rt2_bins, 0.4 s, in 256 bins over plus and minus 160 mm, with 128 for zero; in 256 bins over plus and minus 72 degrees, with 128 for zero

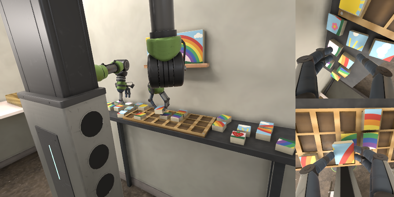R 409 15 84, 13 -9 -99, 4 -99 9, 45, tips 0 -33 145, 12 29 147, -12 29 147. L 450 316 87, 35 19 -92, -89 -25 -38, 59, tips 0 38 145, 12 -37 146, -12 -37 146. Base. Camera -329 -454 408, 77 57 -29, 57 -82 -10

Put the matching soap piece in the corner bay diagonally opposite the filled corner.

0 137 189 128 127 125 125 194 128 128 128 128 128 128 128 128 128 120 202 127 135 152 103 136 128 128 128 128 128 128 128 128 128 128 128 128
